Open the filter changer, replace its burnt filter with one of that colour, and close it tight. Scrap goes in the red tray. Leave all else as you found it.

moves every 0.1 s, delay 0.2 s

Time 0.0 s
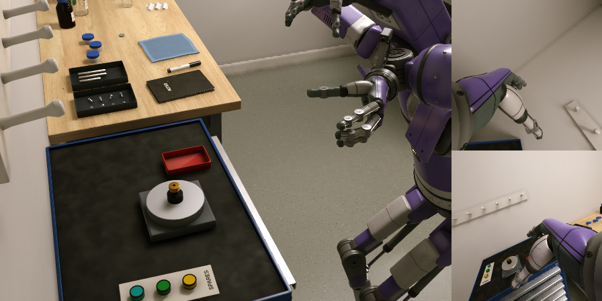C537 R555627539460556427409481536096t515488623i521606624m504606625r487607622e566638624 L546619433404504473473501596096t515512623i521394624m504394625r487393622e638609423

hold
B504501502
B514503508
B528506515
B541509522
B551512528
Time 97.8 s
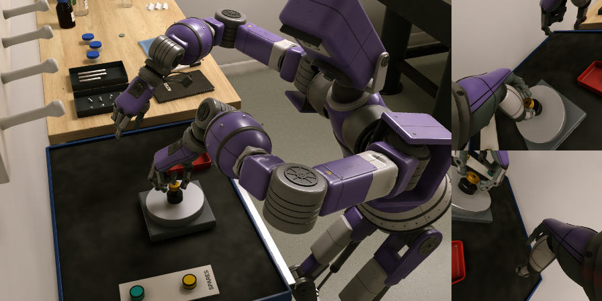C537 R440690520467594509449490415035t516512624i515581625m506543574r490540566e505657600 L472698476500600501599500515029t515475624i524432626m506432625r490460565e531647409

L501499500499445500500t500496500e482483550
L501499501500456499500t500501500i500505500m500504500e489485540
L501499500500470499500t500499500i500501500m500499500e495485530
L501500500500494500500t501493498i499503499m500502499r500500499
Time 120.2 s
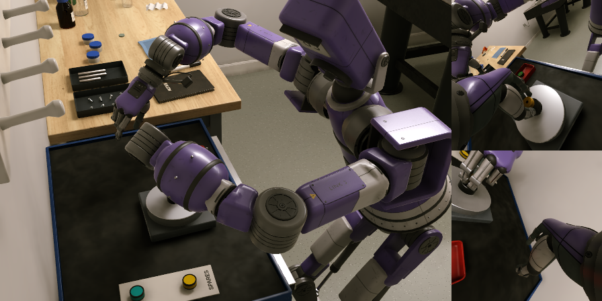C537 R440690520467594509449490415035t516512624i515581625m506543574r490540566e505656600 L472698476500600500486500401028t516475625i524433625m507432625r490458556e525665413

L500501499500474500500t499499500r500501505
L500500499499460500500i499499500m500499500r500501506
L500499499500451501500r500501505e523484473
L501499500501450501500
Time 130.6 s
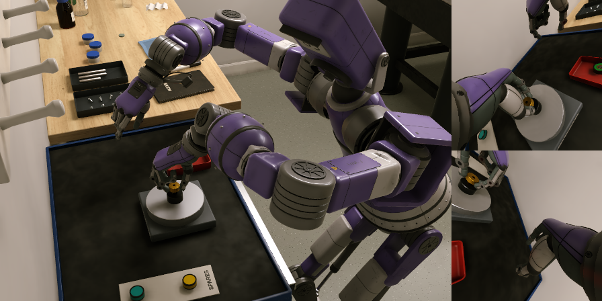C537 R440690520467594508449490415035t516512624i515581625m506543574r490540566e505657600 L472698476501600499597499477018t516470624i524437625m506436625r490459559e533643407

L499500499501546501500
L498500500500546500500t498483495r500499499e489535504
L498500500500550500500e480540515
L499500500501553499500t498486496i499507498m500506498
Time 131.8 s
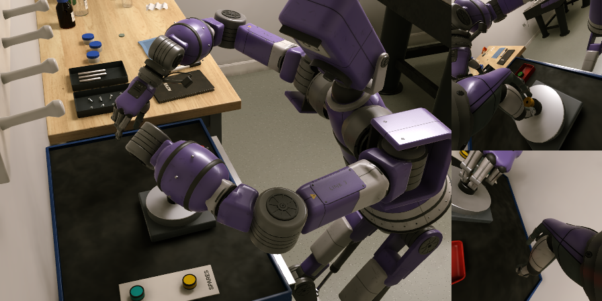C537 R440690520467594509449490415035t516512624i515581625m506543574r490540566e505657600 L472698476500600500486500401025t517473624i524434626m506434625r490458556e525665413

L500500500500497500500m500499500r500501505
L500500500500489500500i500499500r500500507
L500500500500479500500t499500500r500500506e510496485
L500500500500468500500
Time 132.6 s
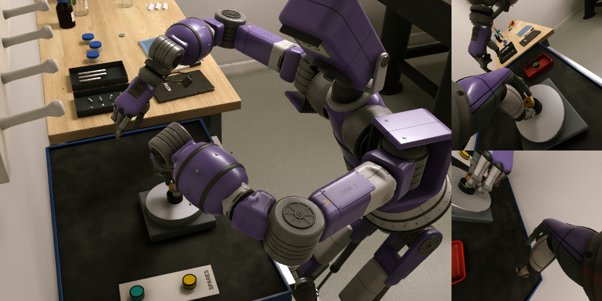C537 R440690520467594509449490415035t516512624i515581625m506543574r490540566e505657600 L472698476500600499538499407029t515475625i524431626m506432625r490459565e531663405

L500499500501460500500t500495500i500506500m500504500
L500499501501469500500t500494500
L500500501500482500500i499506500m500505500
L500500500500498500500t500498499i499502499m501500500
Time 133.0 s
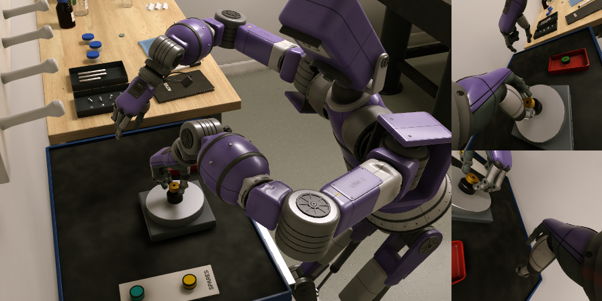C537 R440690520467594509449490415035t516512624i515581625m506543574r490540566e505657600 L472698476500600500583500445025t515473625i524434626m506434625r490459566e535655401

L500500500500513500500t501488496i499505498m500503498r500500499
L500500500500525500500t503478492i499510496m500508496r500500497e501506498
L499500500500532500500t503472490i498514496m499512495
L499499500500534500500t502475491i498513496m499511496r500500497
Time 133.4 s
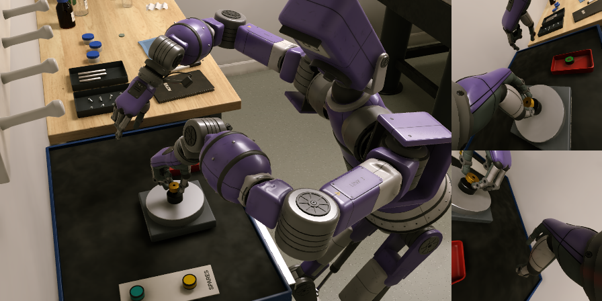C537 R440690520467594509449490415035t516512624i515581625m506543574r490540566e505657600 L472698476500600500578500437019t515471624i524437625m506436624r490459565e535655401

L499499501500535500500t501475491r500500497
L499499501500535500500t501474490i498514495
L500499501500536500500t500473490r500500497
L500499501500535500500
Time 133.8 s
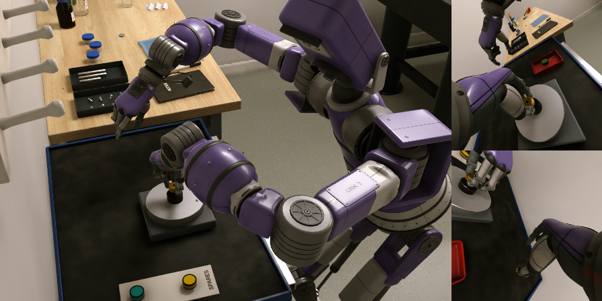C537 R440690520467594509449490415035t516512624i515581625m506543574r490540566e505657600 L472698476500600500543500410018t517470624i524438625m505438624r490459561e533660402

L500499501500533500500t498474490r500499497e484504521
L499499501500526500500
L500499501500517500500t495475490i497513495r500499498
L500499501500508500500
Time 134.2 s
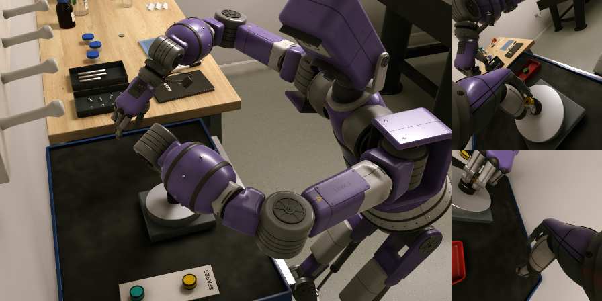C537 R440690520467594509449490415035t516512624i515581625m506543574r490540566e505657600 L472698476500600500497500400016t519469624i525438625m505439624r490459558e527664409

Lt493476491m501508497r500499499
hold
Lt492475490m501508496r500499499
Lt495485495i499508498m500505498
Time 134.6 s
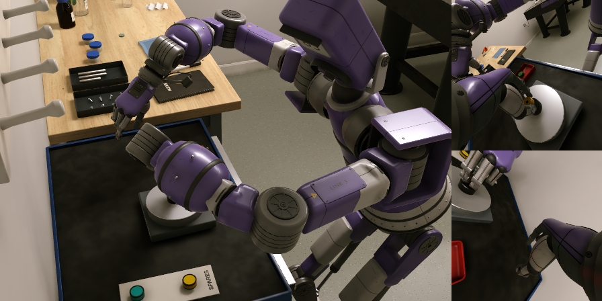C537 R440690520467594509449490415035t516512624i515581625m506543574r490540566e505657600 L472698476500600501486501401016t520470624i524438625m505439624r490457556e525664413

L500498501t499497500i500501500m500501500r500501500
L499497501t500501500i500499500m500499500r500501501
L500495500t500501500i500498500m500499500
L500491500t500501499m500498499
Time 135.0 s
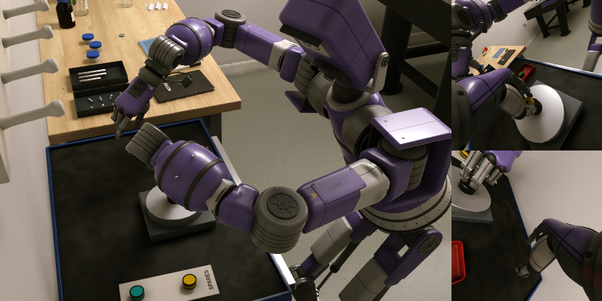C537 R440690520467594509449490415035t516512624i515581625m506543574r490540566e505657600 L472698476500600501486501401019t520471625i524437626m505438625r490458556e525664413

L500484500t500501500i500497500m500497500
L504477496499497501500t498506500i500493500m500492500r500501503
L513474488499490504500t497512500i500488500m500487501r500501505e517484477
L521473479500483507500t496512500i499488500m500487501r500502506
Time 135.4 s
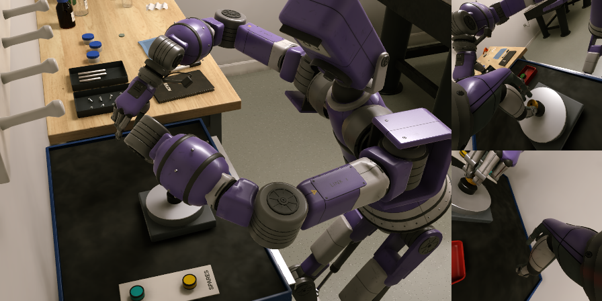C537 R440690520467594509449490415035t516512624i515581625m506543574r490540566e505657600 L472693476499600500486500401024t520473624i524434625m505435624r490458557e525662414

L526477474500479509500t497508500m501492501r500501506
L528480473500478510500
L528483475500478510500t499501500i500499500r500500503
L527482475500478510500t499500500m500499500
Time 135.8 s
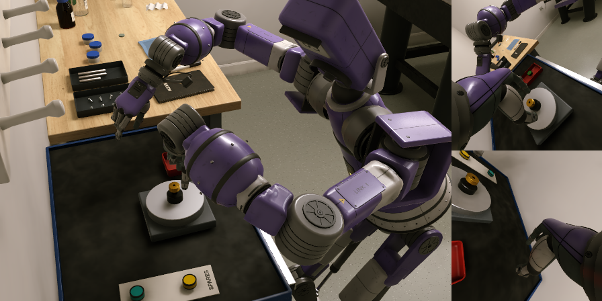C537 R440690520467594508449490415035t516512624i515581625m506543574r490540566e505657600 L480682467488599498512499401049t516485624i523421625m506422625r490460564e536656400

L526484477500480509500e544490477
L522487480500483507500e538490483
L516490485499487505500
L510494491499492503500
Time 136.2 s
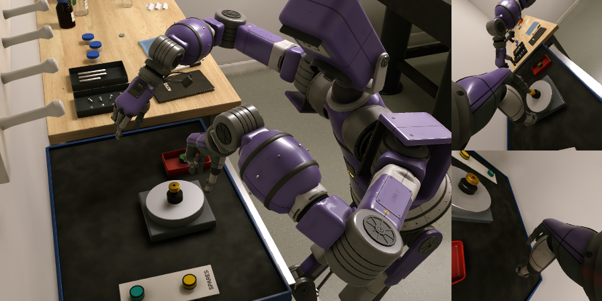C537 R440690520467594508449490415035t516512624i515581625m506543574r490540566e505657600 L491675456475597492542504409050t515486624i524421625m506421626r490460566e555653386

L504497496500496501500
hold
hold
hold
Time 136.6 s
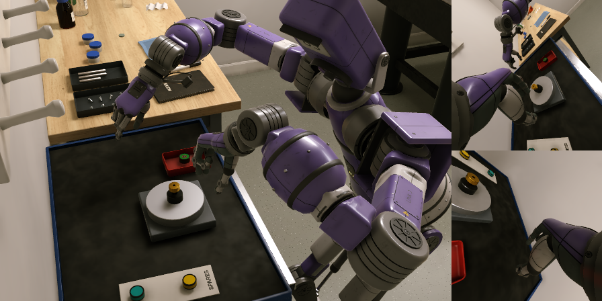C537 R440690520467594509449490415035t516512624i515581625m506543574r490540566e505657600 L494673452472595489551505414050t515486624i524421625m506420626r490460566e564651383

hold
hold
hold
hold
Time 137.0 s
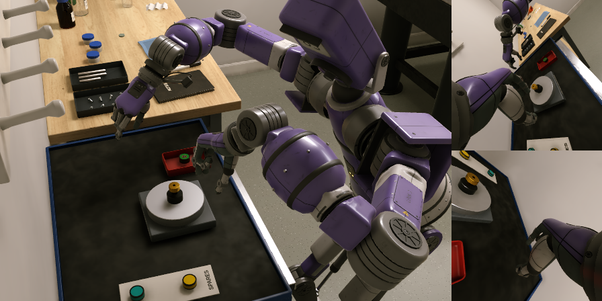C537 R440690520467594509449490415035t516512624i515581625m506543574r490540566e505657600 L494673452472595489551505414050t515486624i524421625m506420626r490460566e564651383

hold
hold
hold
hold
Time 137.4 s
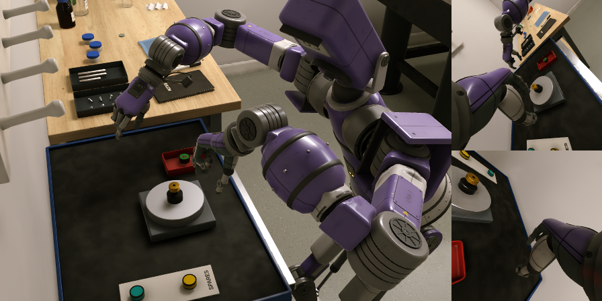C537 R440690520467594509449490415035t516512624i515581625m506543574r490540566e505657600 L494673452472596489551505414050t515486624i524421625m506420626r490460566e564651383

done
